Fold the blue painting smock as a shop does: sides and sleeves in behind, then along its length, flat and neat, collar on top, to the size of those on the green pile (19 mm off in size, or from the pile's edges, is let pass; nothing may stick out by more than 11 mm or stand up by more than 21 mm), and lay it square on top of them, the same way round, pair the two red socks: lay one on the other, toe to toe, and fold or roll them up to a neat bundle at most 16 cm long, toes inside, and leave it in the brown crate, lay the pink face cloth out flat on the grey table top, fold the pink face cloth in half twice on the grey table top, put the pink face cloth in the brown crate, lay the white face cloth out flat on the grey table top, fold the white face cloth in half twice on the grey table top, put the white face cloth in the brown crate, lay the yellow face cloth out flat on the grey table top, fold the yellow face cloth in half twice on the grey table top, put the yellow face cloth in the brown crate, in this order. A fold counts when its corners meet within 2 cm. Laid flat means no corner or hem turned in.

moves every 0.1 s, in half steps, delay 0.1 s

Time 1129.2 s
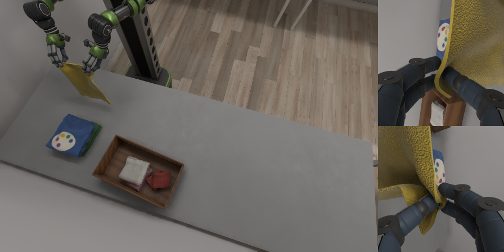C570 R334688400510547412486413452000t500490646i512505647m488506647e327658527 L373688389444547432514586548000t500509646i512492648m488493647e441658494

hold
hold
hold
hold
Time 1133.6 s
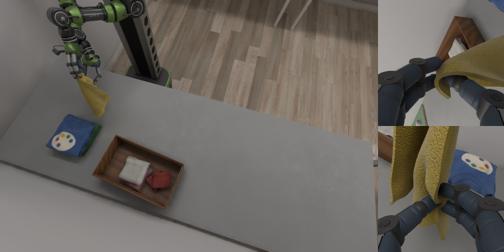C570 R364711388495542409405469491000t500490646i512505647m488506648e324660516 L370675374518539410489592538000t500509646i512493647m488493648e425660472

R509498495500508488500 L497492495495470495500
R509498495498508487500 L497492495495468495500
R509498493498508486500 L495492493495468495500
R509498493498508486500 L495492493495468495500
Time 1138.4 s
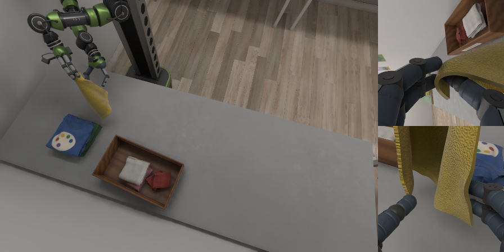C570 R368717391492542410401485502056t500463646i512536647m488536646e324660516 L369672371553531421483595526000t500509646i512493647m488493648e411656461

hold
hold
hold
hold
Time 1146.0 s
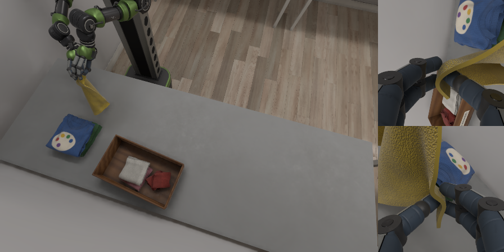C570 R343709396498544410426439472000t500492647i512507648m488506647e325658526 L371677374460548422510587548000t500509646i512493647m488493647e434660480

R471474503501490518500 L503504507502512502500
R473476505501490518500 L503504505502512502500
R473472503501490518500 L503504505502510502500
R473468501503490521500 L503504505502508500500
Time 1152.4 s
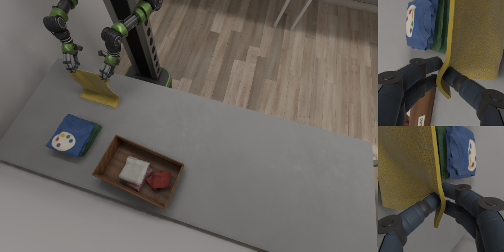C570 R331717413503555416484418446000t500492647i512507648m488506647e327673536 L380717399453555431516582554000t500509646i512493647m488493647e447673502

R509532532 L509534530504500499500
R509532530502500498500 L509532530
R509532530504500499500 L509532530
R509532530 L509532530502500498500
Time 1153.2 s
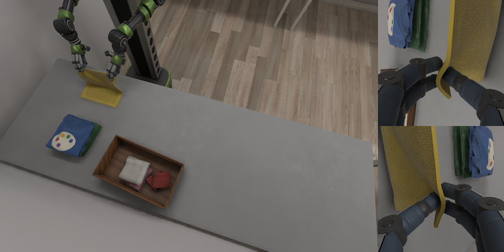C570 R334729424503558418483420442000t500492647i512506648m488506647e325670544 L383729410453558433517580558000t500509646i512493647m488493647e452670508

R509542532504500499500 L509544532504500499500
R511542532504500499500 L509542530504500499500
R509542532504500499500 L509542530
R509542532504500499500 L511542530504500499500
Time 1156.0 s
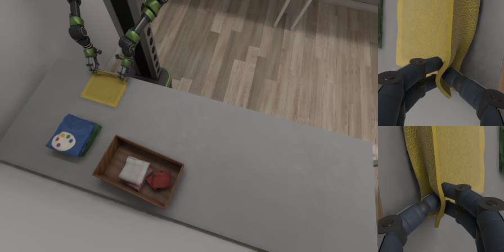C570 R338754440505565424481426435000t500492647i512506648m488506647e321668549 L388754426455566439519573565000t500509646i512493647m488493647e458668509

R504504513498500502500 L506504513496500501500
R505506519496500501500 L507506517496500501500
R505506519494500501500 L507506519494500501500
R505506519494500501500 L507506517494500501500
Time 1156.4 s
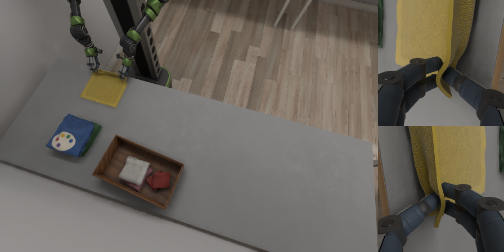C570 R339754442505564423481425436000t500492647i512506648m488506647e319668550 L388754428455564438519575564000t500509646i512493647m488493647e460667510

R503508519493500503500 L507508517
R503510519 L507510517495500503500
R505510519496500501500 L507510519
R505510519 L507512519496502501500
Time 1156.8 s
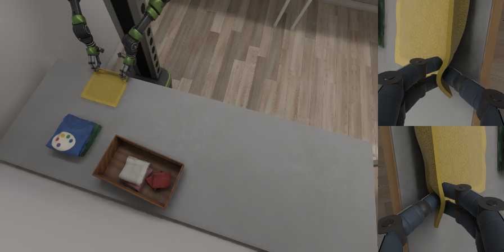C570 R340756446504561421482423439000t500492647i512506648m488506647e316666552 L389756431454561436518577561000t500509646i512493647m488493647e464666510

R504512521498500502500 L505510519
R505512519496500501500 L505510519496500501500
R505510517 L505510517
R504506513 L504508513498500502500
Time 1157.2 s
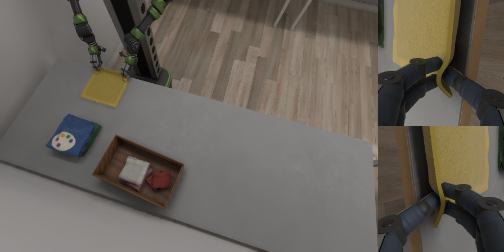C570 R341758449503560420483421441000t500492647i512506648m488506647e312665552 L390758434454560434517579559000t500509646i512493647m488493647e467665509

hold
R502502502
hold
hold
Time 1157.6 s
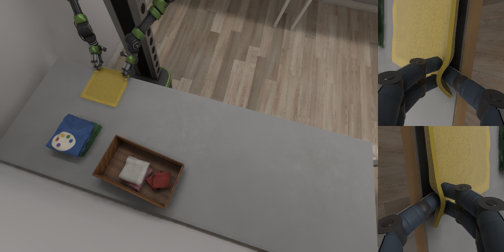C570 R341758450503559420483421441000t500492647i512506648m488506647e309665552 L391759436453559434517579559000t500509646i512493647m488493647e469665508

Ri500485493m500487493 Lt500481491i500515494
Rt500507495i500497497m500498497 Lt500493495i500503497m500503497
Rt500483500i500519500m500520500 Lt500517500i500481500m500481500
Rt500470500i500532500m500532500 L500500498t500528500i500471500m500472500
Rt500462500i500531500m500531501 Lt500535500i500464500m500464500
Rt500468500i500524499m500524499 Lt500532500i500476499m500475499
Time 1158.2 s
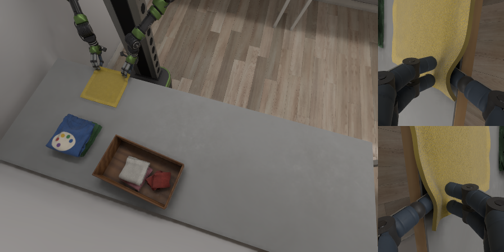C570 R341758450504559419483421441017t500485645i512519648m488519647e309665552 L390758435453559434517579558018t500516645i512481647m488481647e469665508

R497508504t500467500 Lt500533500m500487499
Rt500466499m500506499 Lt500535500
Rt500463500 Lt500537500i500499500
Rt500461499 Lt500539499
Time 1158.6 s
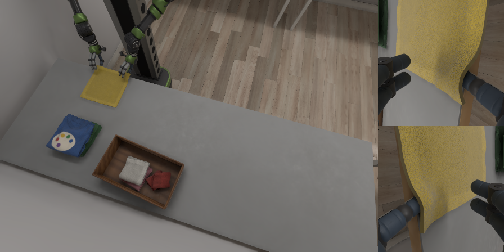C570 R341757449504558419483420442051t500474643i512542647m488542647e310665552 L390757435453558434517580558052t500526643i512457646m488457647e469664508

Rt500459499 Lt500542498
Rt500456498 Lt500544497
Rt500455497 Lt500545497
Rt500454497 Lt500546497
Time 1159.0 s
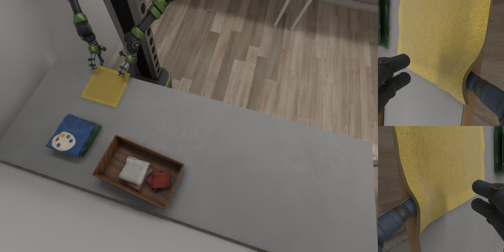C570 R341756449504558419483420442055t500471643i512543647m488543647e310665552 L390756434453558433517580558055t500530643i512457646m488457647e469664508

Rt500453497 Lt500546497
Rt500454497
hold
hold
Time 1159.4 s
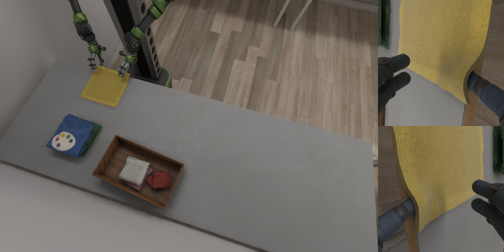C570 R341755449504558419483420442057t500468643i512543647m488543647e310665553 L390755434453558433517580557057t500531643i512457646m488457647e469664508

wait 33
R496524510 L507524507
R497522508 L507522505
R497520508 L505520505
R497518508 L505518505
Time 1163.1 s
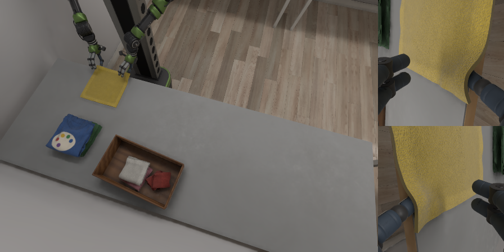C570 R341755449504558419483420442058t500467644i512543647m488543647e310665553 L390755434453558433517580557058t500533644i512457646m488457647e469664509

R497518508504500499500 L507518507505500497500
R498518510506500499500 L507516509507500497500
R500518514511500498500 L508518512511498496500
R501518518513500496500 L509518516513498496500
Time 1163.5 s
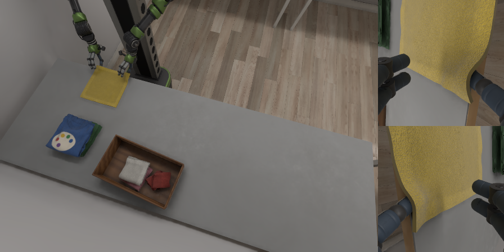C570 R341754448504559419483421442061t500464645i512543647m488543647e310665553 L390754434453558434517580558061t500535645i512457646m488457647e469664509

R502518523515500496500 L504508511511500498500t500512498
R506504511509500495500t500502500 L502500513511500498500t500480503
R504504513513500496500t500524504 L504504513513500496500t500473504
R502508513515500496500t500527504 L502508511515500496500t500479502
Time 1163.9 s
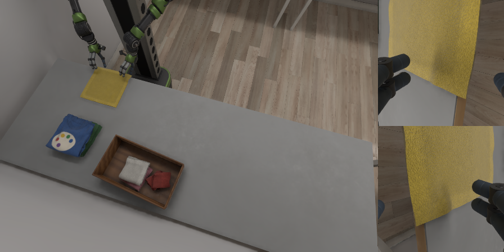C570 R342756452505565424481426436098t500428641i512543647m488543646e311665554 L391757437455564438519575564091t500565643i512457646m488457647e469664510

R503510509515500494500t500518502 L503510509517500495500
R503512509515500494500 L503510509517500495500
R503512507517500495500 L503512509517500495500
R503512507517500495500 L503512507515500494500
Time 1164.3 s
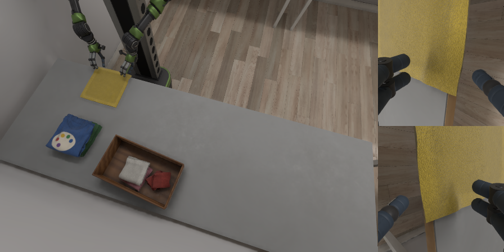C570 R342758454507572431479433429071t500455646i512543647m488543646e315666553 L392758439457572446521567572070t500545645i512457646m488457647e465665511

R501512504517500495500 L501512504515500494500
R501512504515500496500 L500512502515500496500
R502510502515500496500 L500512502515500496500
R500510500513500496500 L500510502513500496500
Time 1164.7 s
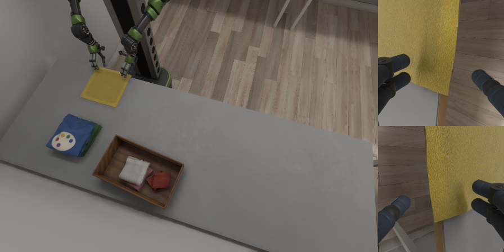C570 R342760455509578437478440423070t500456646i512543647m488543646e318667551 L392760440459577452523560577070t500544645i512457646m488457647e462667510

R500508500511500496500 L500508500513500496500
R500508500511500496500 L500508500511500496500
R500506498509500497500 L500508498509500497500
R498506498506500499500 L498506498506500499500
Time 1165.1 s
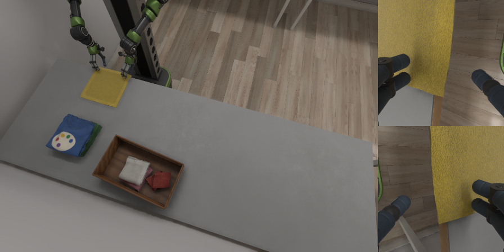C570 R343761455511582443476447419070t500456646i512543647m488543646e320668549 L392761440461582458524553581070t500544645i512457646m488457647e458668509

R498504498504500499500
hold
hold
hold
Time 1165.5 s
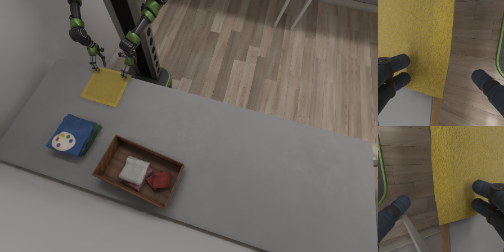C570 R342762455512583446476450417070t500456646i512543647m488543646e322669547 L392762440461583460524551583070t500544645i512457646m488457647e457669509

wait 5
R500506500 L502506500
R500512500 L502512500
R498514500 L502516500
R498514500 L500516498
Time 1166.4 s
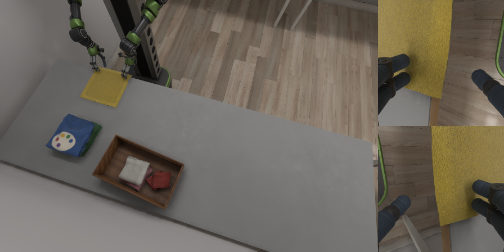C570 R342763455512583446476450417070t500456646i512543647m488543646e322669546 L392764440461583460524551583070t500544645i512457646m488457647e456669508

R497510495 L499510494
R497506491 L498506489
R496502487 L496502487
R496500487 L496502485
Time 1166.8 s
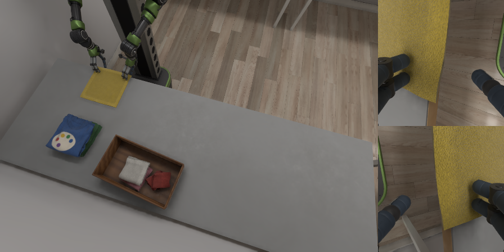C570 R342765454512583446476450417070t500456646i512543647m488543646e323670546 L392765439461583460524551583070t500544645i512457646m488456647e455670508

R494500485 L496500485m500501500
R494500485 L496500485
R497500483 L494500485
R496500485 L494502485m500501500
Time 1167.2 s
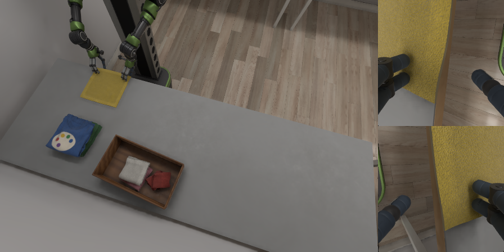C570 R341765452512583446476450417070t500456646i512543647m488543646e324671544 L392765437461583460524551583070t500544645i512457646m488456647e453670507

R496502485 L494502485
R496502487 L496502485
hold
R499500496 L499500496
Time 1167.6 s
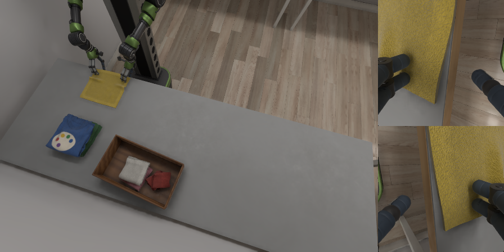C570 R340765449512583446476450417070t500456646i512543647m488543646e324671542 L391765434461583460524551583070t500544645i512457646m488457646e452671505

hold
hold
R500496500 L500496500m500502500
R500492500 L500492502
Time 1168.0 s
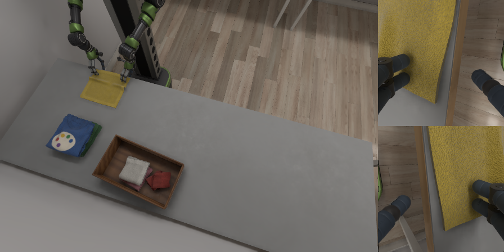C570 R340765448512583446476450417070t500456646i512543647m488543646e325672541 L391765434461583460524551583070t500544645i512457646m488457646e451671505

R500488502m500499501 L500490502
R500486502 L500488502m500500501
R502484502m500499500 L502484502m500499500
R502482502m500500499 L501480504
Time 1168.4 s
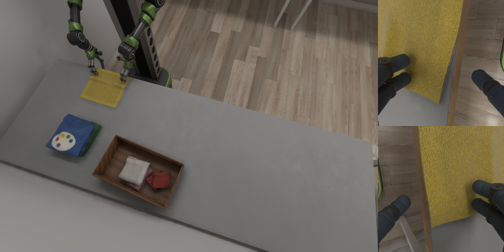C570 R340763449512583446476450417070t500456646i512543647m488543647e325671542 L390763434461583460524551583070t500544645i512457646m488458647e452671506

R503480505 L501480504
R501480504m500501500 L501480504
R501486504 L500486502
hold
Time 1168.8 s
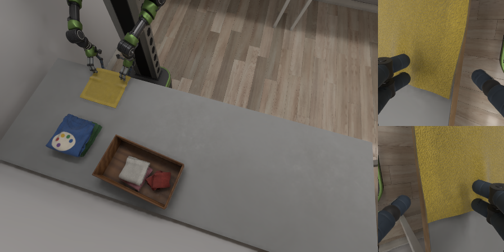C570 R341759449512583446476450417070t500456646i512543647m488543646e324671544 L391760434461583460524551583070t500544645i512457646m488457646e453670507

hold
hold
R497482491509498493500 L499482492512502500500
R495462483517496487500 L497462483522504502500
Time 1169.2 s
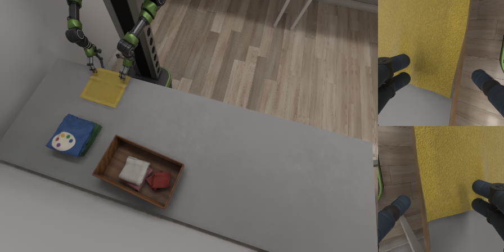C570 R341759449512584446476450417070t500456646i512543647m488543647e324670544 L391759435461583461524550583070t500544645i512457646m488457646e453670507

R492448476521494481500 L494448477528506503500
R490448474521494481500 L493448472528506505500
R486464463517494483500 L490464462523506506500
R484482451511496486500 L486482451517504507500
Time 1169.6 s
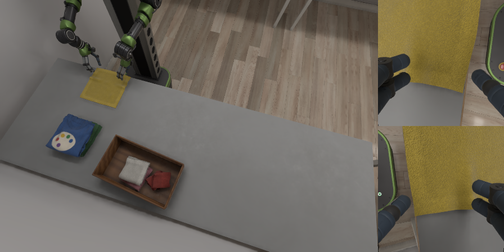C570 R339750446522588458474463411070t500456646i512543647m488543647e329673538 L390751431458588476526537589070t500544645i512457646m488457646e446673504

R482496442506496487500 L484496442513504506500
R482500440504496489500 L484500440511504508500
R480500440502496488500 L482500440509504508500
R482500440502496488500 L482500440509502508500
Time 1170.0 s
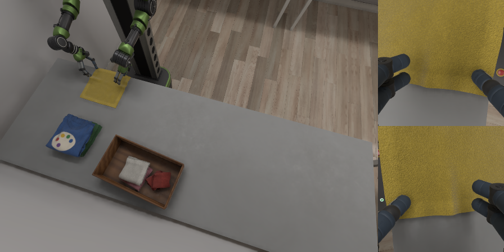C570 R336749435531587462474469409070t500456646i512543647m488543647e329676525 L387750421453587484527531591070t500544645i512457646m488457646e439676493

R482500442504498489500 L484500440509502508500
R482500442504498489500 L484500440511504508500
R482506442508498489500 L484506440513502504500
R482512440512498490500 L482512438516502501500
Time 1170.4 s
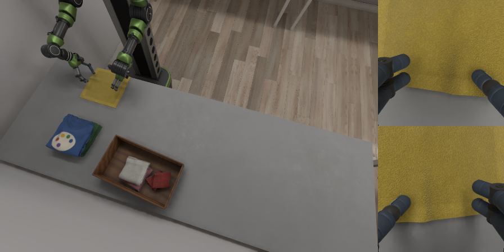C570 R333750425538585465473474407070t500456646i512543647m488543647e327677511 L384750410449585491527526593070t500544645i512457646m488457646e434677480

R482516438516498491500 L482516438516500499500
R480516438517500493500 L482516438518500499500
R480516440517500493500 L482516440519500497500
R483516444515500493500 L483514444517502497500
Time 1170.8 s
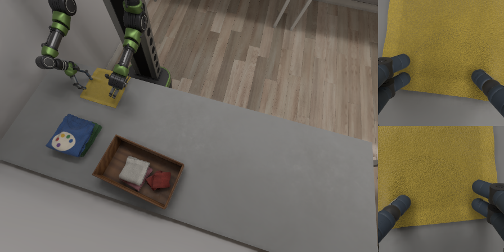C570 R330753413543586473472484405070t500456646i512543647m488543647e323676494 L380753398449586501528516595070t500544645i512457646m488457646e428676463

R488514461511500494500 L488514461513502498500
R493514481509500497500 L494514479509500497500
R497514493506500499500 L499514494507500497500
R498514498506500499500 L500514498504500499500
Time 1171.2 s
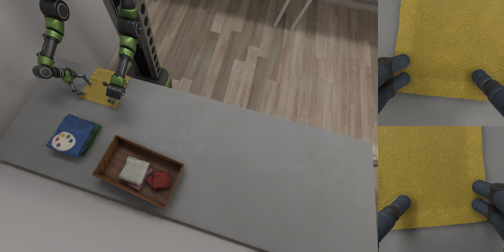C570 R328756407546586480472493404070t500456646i512543647m488543647e318672478 L378756392450586508528507596070t500544645i512457646m488457646e423672446

R499516496504500499500 L500516498504500499500
R499516496504500499500 L499516496504500499500
R497510491 L497510491
R498504489 L496504489
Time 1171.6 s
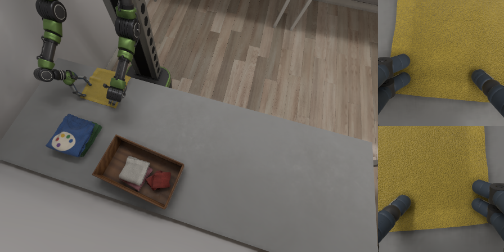C570 R328759406547586483472496404070t500456646i512543647m488543647e317670473 L378759391451586511529504596070t500544645i512457646m488457646e422670442

R496500489 L496500487
R496500489 L496500489
R496500487 L496500487
R496500487 L496500487m500498501
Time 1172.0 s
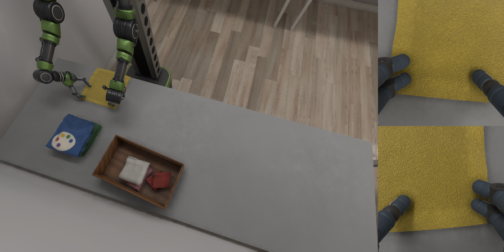C570 R327759403547586482472496404070t500456646i512543647m488542647e316668469 L377759388451586511529505596070t500544645i512457646m488458646e421668438

R496500487m500501500 L496500487
R496500487 L496500487
R496500487m500502500 L496500487
R498500487 L496500489
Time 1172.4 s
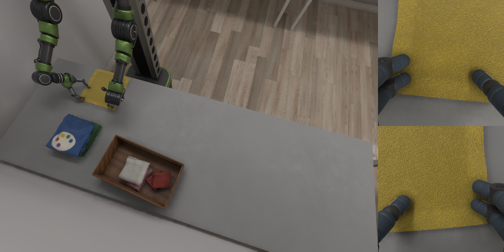C570 R326759401547586483472496404069t500456646i512543647m488542646e315666466 L377759386451586511529505596070t500544645i512457646m488458647e420666435

R497498491 L497500491
hold
Rm500502501 Lm500498500
hold
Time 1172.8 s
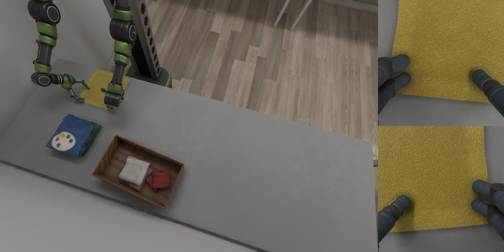C570 R326759399547586483472496404070t500456646i512543647m488543647e314665464 L376759384451587510529505596070t500544645i512457646m488457647e419665433

Lm500497500
Rm500502500
R502494500 L499494504
R502486502 L501486504
R502480502498500500500m500501500 L501482504498500500500
R503478509496500501500m500499500 L503478507496500501500m500501500
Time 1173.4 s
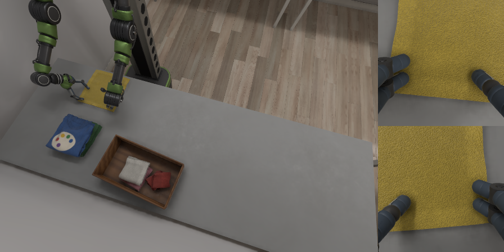C570 R326758399547587483472496404071t500456646i512543647m488545647e315665464 L376758384451587511529504596071t500544645i512457646m488455647e420665434

R506474521491500505500 L506474521491500503500
R512470539487500506500 L512470539487498502500m500502500
R516466549485500507500m500499500 L514466551484498501500
R517464554483500507500 L515464553481500503500
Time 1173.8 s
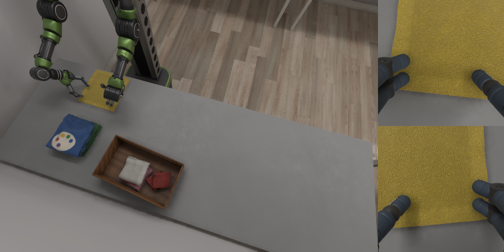C570 R327753403545587478472490404070t500456646i512543647m488544647e317671475 L377753388451587505528510595070t500544645i512457646m488456647e423670443

R517466554482500509500 L515464553481500503500
R516468549485500507500 L514468549481500503500
R511478532489500506500 L508478534
L505490517494500501500
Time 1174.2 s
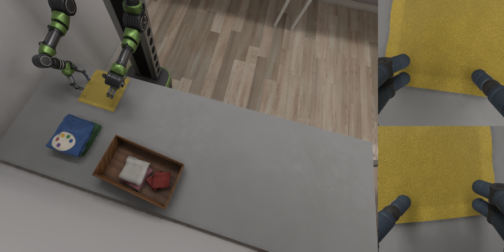C570 R330747412540586469473479406070t500456646i512543647m488544647e323676493 L380747397450586495528522594070t500544645i512457646m488457647e428676462

hold
hold
hold
hold
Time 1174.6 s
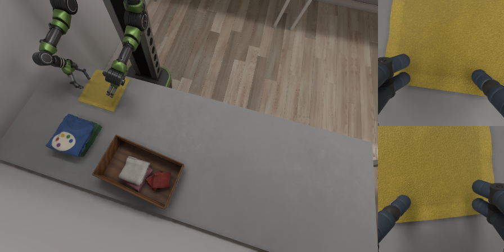C570 R330747412539586468473477406070t500456646i512543647m488543647e324677496 L380747398449586494528523593070t500544645i512457646m488457647e429677466

R501498504
R501498506 L501496504
R501498506 L501496504
R501498504
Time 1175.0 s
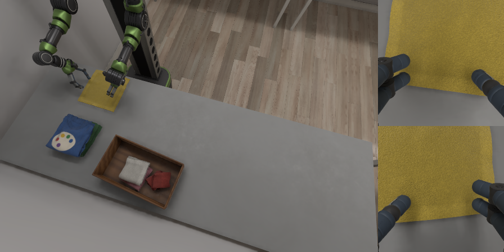C570 R330746413539586467473477406070t500456646i512543647m488543647e324677497 L380747398449586494528523593070t500544645i512457646m488457647e429677466

hold
R502498502 L500498502
hold
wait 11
R506502523498500502500 L506502523496500499500
